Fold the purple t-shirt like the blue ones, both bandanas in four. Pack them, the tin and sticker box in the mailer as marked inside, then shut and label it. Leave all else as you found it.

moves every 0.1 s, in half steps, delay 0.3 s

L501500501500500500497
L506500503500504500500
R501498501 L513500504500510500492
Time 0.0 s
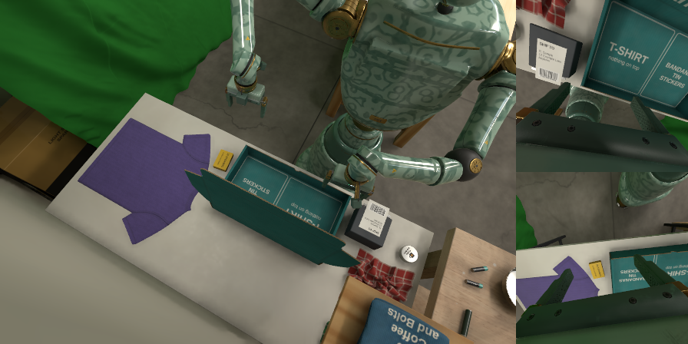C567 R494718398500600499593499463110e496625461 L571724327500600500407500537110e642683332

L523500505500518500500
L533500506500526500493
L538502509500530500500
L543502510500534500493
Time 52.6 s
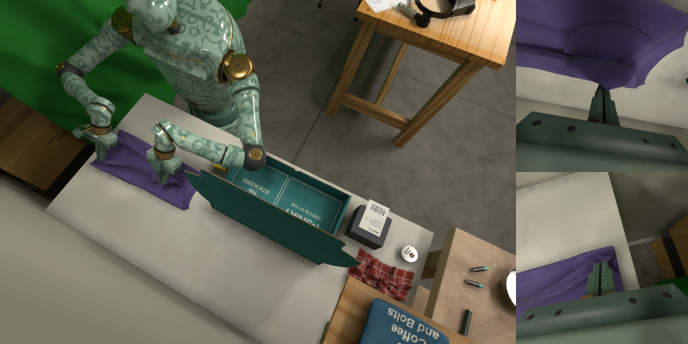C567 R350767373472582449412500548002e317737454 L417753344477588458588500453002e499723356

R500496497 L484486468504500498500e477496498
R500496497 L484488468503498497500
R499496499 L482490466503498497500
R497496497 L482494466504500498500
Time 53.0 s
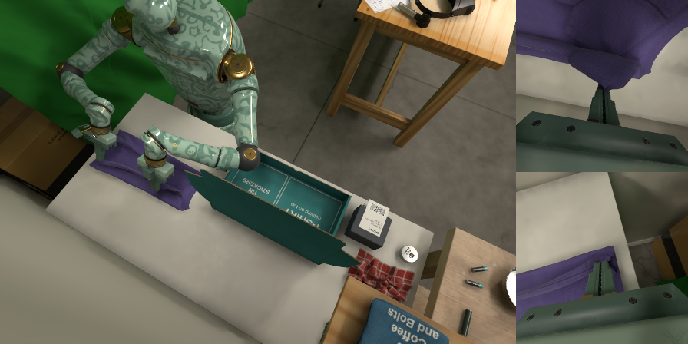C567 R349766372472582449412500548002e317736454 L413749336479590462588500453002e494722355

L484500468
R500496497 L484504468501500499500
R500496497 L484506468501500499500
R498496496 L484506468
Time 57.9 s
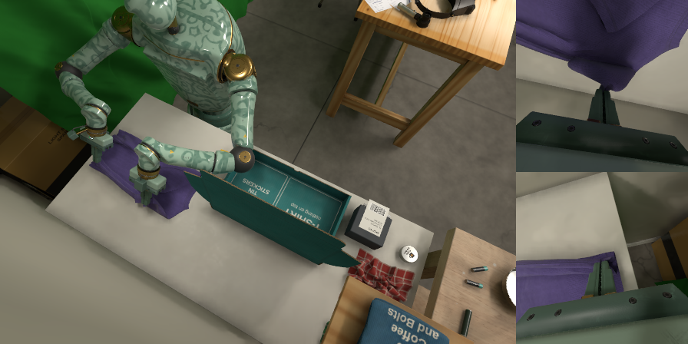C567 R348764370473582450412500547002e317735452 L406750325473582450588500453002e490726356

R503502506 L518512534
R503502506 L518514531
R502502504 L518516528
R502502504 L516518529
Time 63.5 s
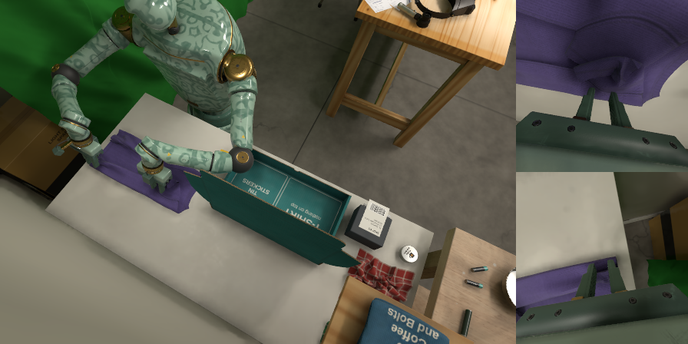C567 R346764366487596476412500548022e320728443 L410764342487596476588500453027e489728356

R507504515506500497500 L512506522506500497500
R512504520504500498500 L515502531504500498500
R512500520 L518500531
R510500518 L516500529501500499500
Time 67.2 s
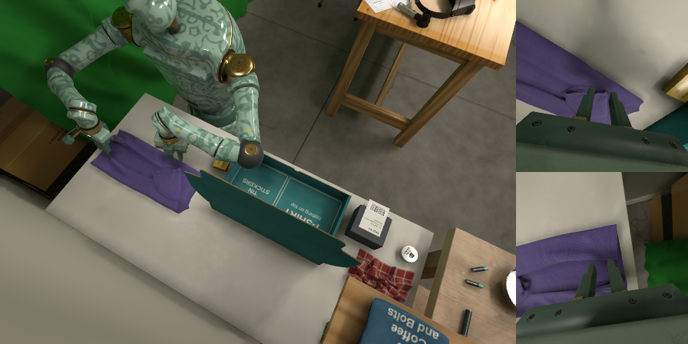C567 R357758379493599486412500547022e318721443 L426758371493599485599504486027e497714354

R510496484 L497496506504466504500
R510496484501500499500 L496496504504466504500
R510496484 L496496504503466503500
R510496484 L496496504503466503500
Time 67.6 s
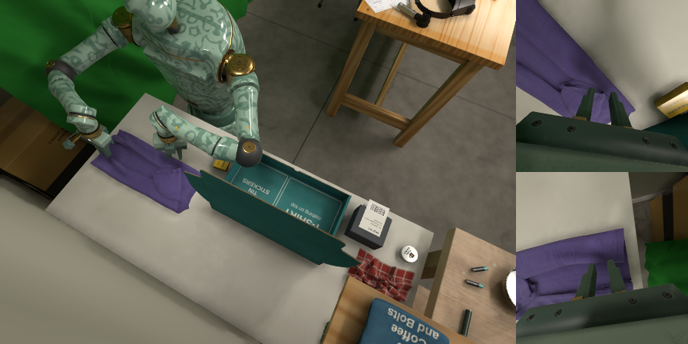C567 R359758375493599488412500547022e321720439 L425758372495599486599507512027e495710354

R510498484501500499500 L496496504504466504500e494496500
R510498484 L496498504504466504500
R510496484 L496498504503466503500
R512496484501500499500 L496496504503466503500
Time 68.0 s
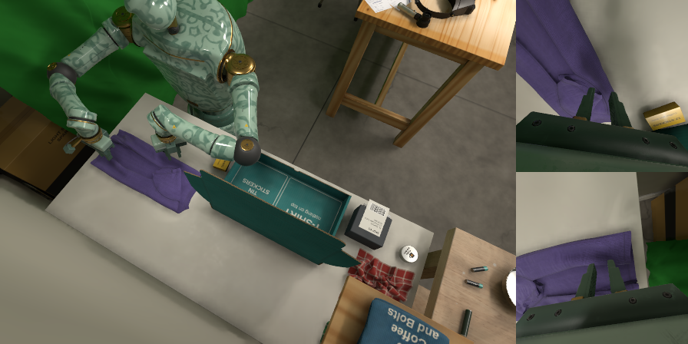C567 R361757371494599489412500547022e325719435 L424757373496599488591509541027e494707353

R512498484 L496496504504466504500
R514498486 L496498504504468504500
R512498487500500500500 L496498504503468503500
R512498487501500499500 L494498506503466503500
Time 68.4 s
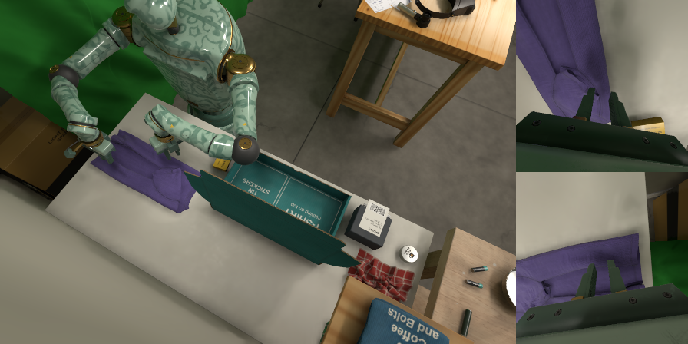C567 R363757367495599490412500547022e327719432 L423757373496599489578509561027e493705353

R512498487 L494498506504466504500
R514498486503500500500 L496498504504466504500
R514498486503500500503 L496500504503466503503
R515498487501500501500 L494500506504466501500
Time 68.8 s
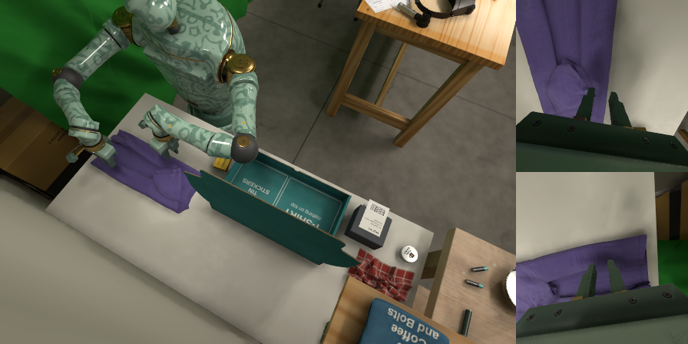C567 R366757363496600492412500547022e332718428 L422757374496600492557509582027e492702353

R514498488 L493498504504466501500
R515498487501500501500 L494498503504466501500
R515498487 L494500506504466501500
R515498487501502501500 L494500506504468501500
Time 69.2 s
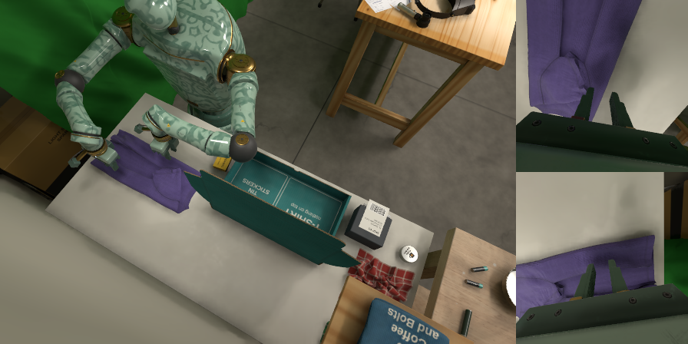C567 R369757360495600494412499547025e336717425 L420757375496600494533507594030e491700354

R515500487504502501503 L493498504504466501500
R517500488 L494498503504466501500
R518498487501500501500 L493498504506466503500e497500500
R517498485501500501500 L493498504504466501500
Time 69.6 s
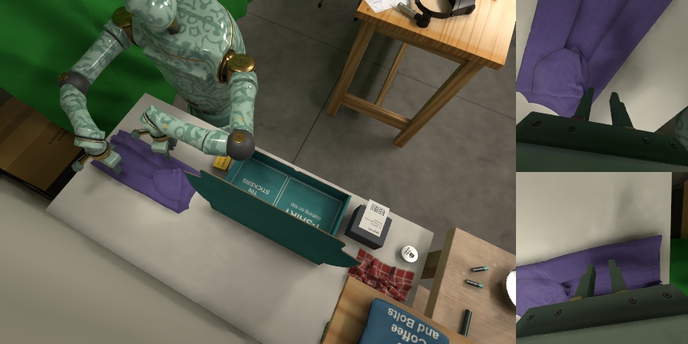C567 R372756358495600495412498548025e339716422 L419757376497600496511505599030e490698354

R518498487501500501500 L493500504504466501500
R518498487501498501500 L492500503504466501500
R518498487501500501503 L492498503504466501503
R518500487501500501500 L493498504504468501500
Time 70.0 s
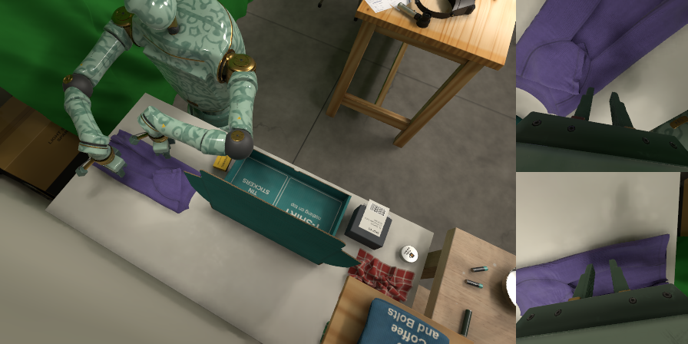C567 R376757354494600498412496548028e345715419 L418757376497600498484501599030e488697354

R518500487503500503500 L492500506504468501500
R518498487 L490500504504466501500
R521498487503500500500 L492498503504466504500
R521500487503500500500 L492500503504466504500
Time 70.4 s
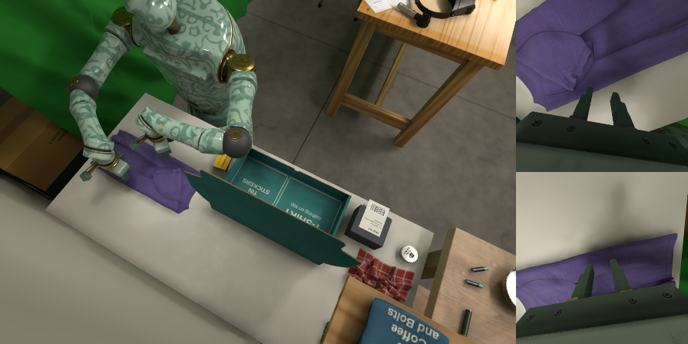C567 R380757351493600500412494548031e353714415 L416757377496600501457497590033e487695354

R521500487501500501503 L492500503504466501500
R521498487501500501500 L490500504504466501500
R521498487501500501500 L490500504504468501500
R522500488501500501500 L492500503504468501500
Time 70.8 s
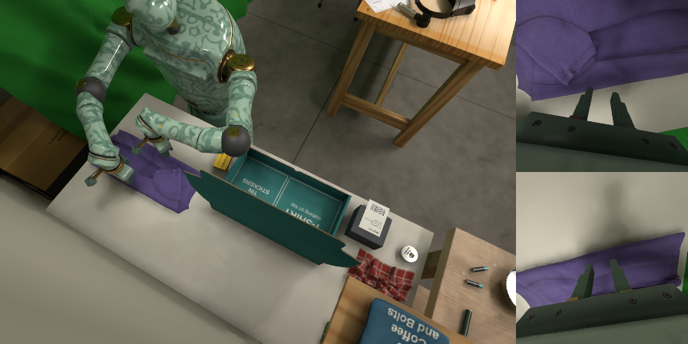C567 R384757348492600502412492548031e359713413 L414757377493600503437494577033e486694354

R520500491501500501500 L492500503504470501500
R515500493501500501500 L493500502504476501500
R510498496 L496498502501484501500
R506498497
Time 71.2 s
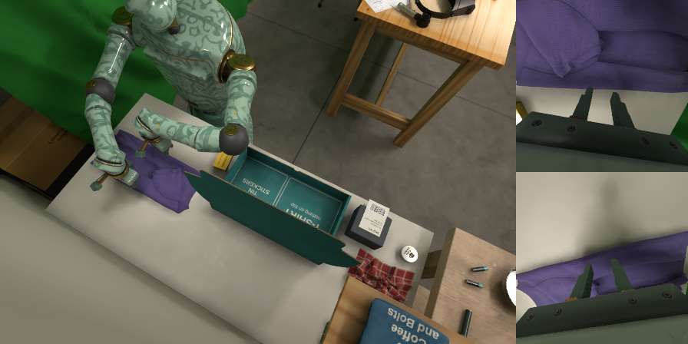C567 R389757345491600504413490547034e368711411 L412757378492600504419491558033e485692355

L500498503500498500500
hold
L500500500
B500501500
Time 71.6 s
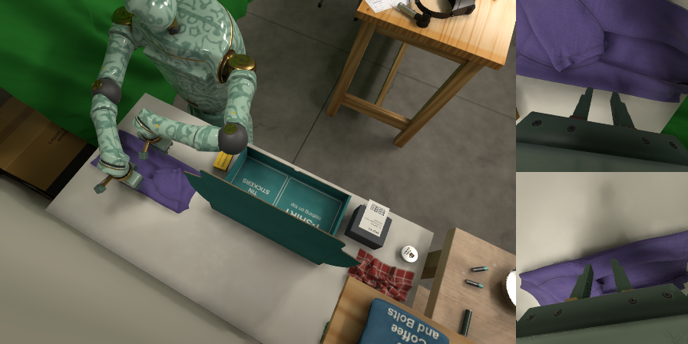C567 R391757344491599505413489547034e374710410 L410757378491599505413489547033e484691355

B500508500
B500520499
B500533499
B500544499
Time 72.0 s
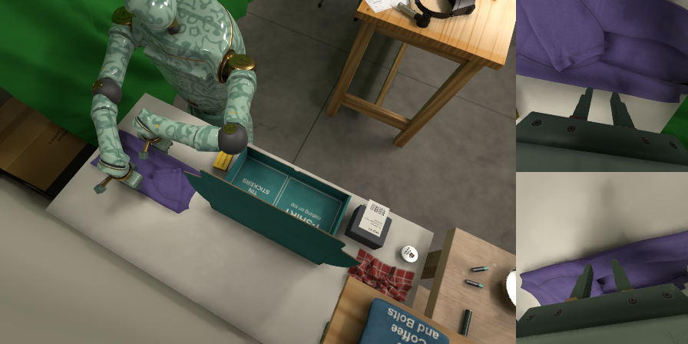C567 R391757343491599505413490547034e374710410 L411758378491599505412490547033e485691355

B500550499
B501552499
B501550499
B500543499
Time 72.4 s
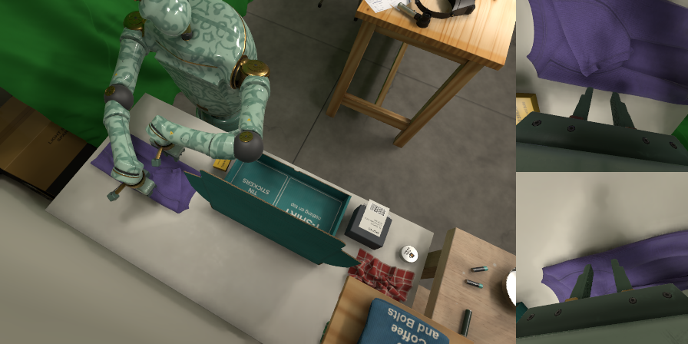C567 R405757336491599505413490548034e385710404 L424758371491599505412490547033e496691349

B500531499
B500517499
hold
hold
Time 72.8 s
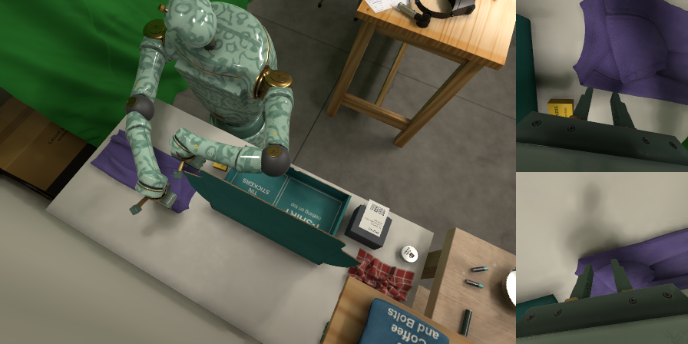C567 R424757326490599505413489548034e407710392 L444758360490599505413489548033e517691337

hold
hold
hold
hold
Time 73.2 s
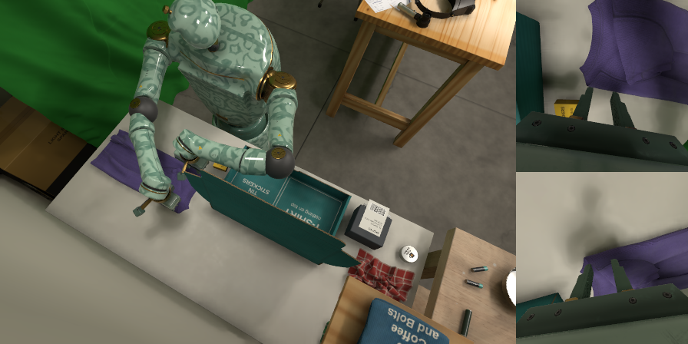C567 R424757326491599505413490548034e408710392 L444758360491599505413489548033e518691336

hold
R507502498 L504502498
R514508497 L508508497
R521514495499498499500 L511514494499500499500
R525520494 L513518493
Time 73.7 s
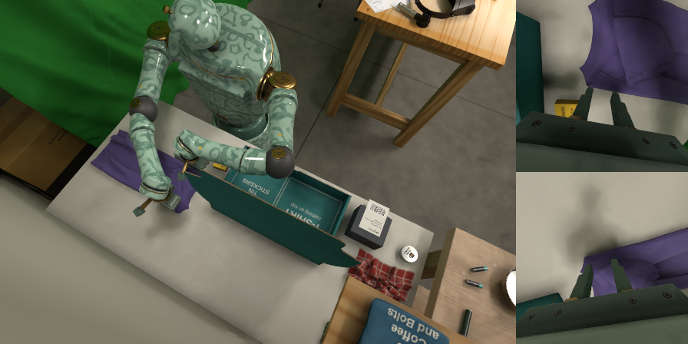C567 R425757325491599505413490548034e408710392 L444758360491599505413489548033e518691336

R522524494 L511524494500498497500
R517528497500500497500e523502499 L510528496
R510530498e507500501 L507528498499500499500
R503528500e500498500 L503530500
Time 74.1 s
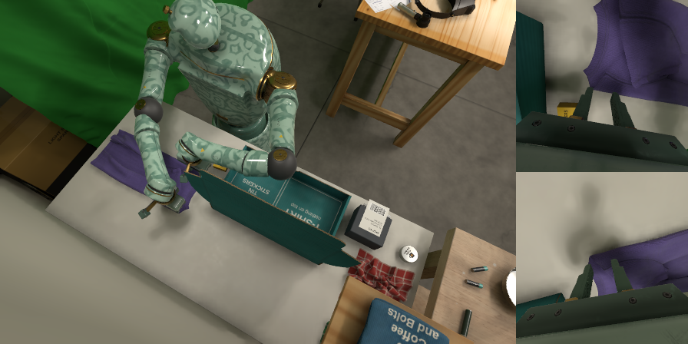C567 R429761324491600504413490547034e413711391 L446761358491600504413490548033e520693336

R501520501e500502500 L501524501
R501514501 L501516501
R501508501
L500502500
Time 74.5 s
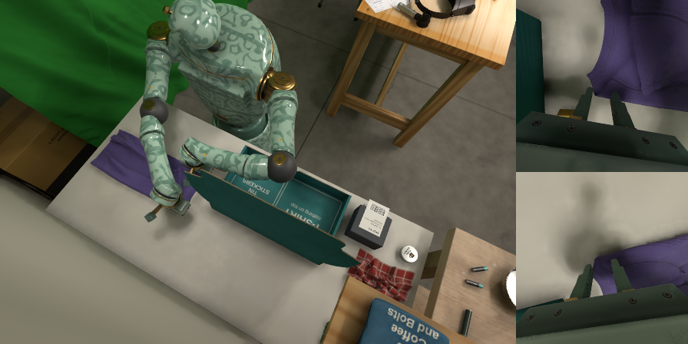C567 R431768324492600504412491547034e416711391 L448768358493600504412492547033e520698335

hold
hold
L500498503
hold
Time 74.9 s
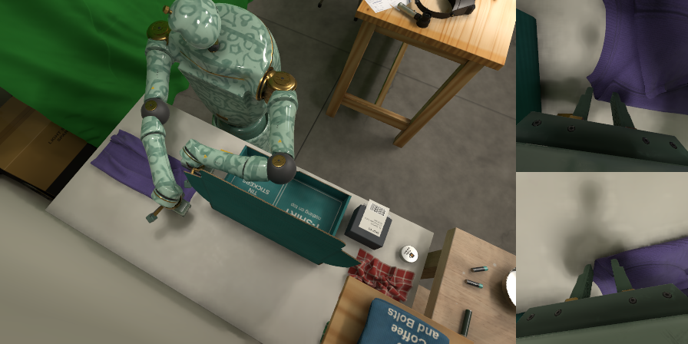C567 R431769324493600504412491548034e417712391 L448770357493600504412492547033e520698335

hold
R500502503 L500502500
R500504503 L500504500
R499504501 L499506501
R499504501 L500504503
R501504501 L501504501
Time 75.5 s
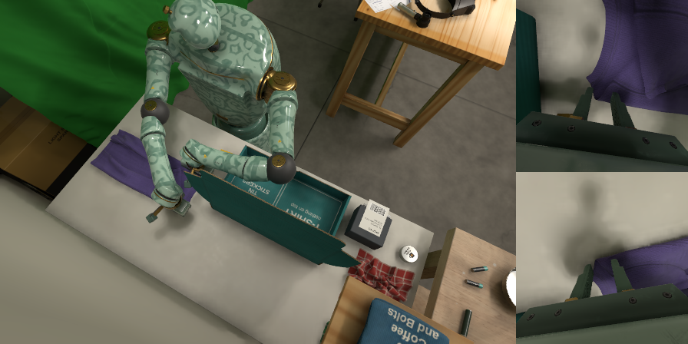C567 R431770324493600504412492547034e417712392 L448770358493600504412492547033e520699335

R500504500 L501504501
R499504501 L500504500
R500506503 L499504501
L499506501
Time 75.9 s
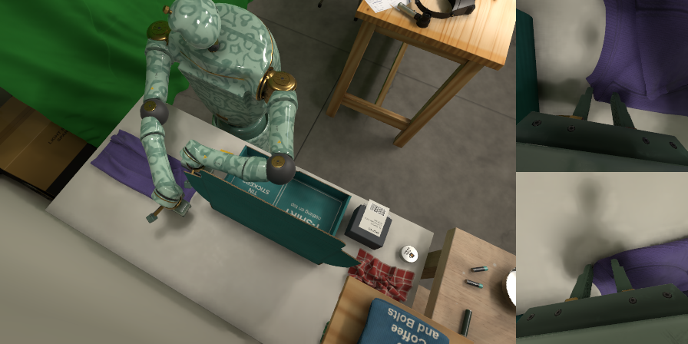C567 R431771324493600504412492548034e416713392 L448771358493600504412492547033e519699335

R501504501
R500506500 L501504501
hold
hold
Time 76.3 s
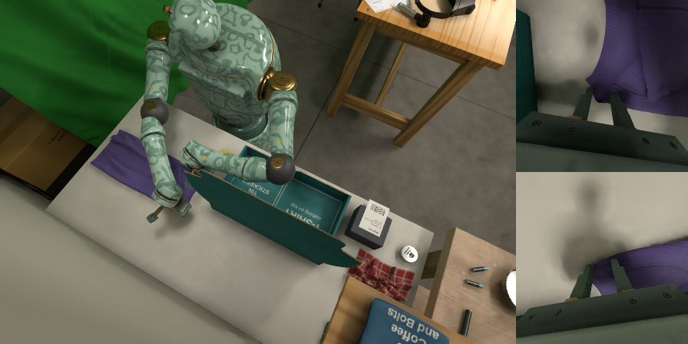C567 R431771324493600504412492548034e416713392 L447772358492600504412492547033e519700335

hold
hold
R499504501500500500497 L500504500500500500497
L499504501
R497504503500500500495 L497504503500500500497
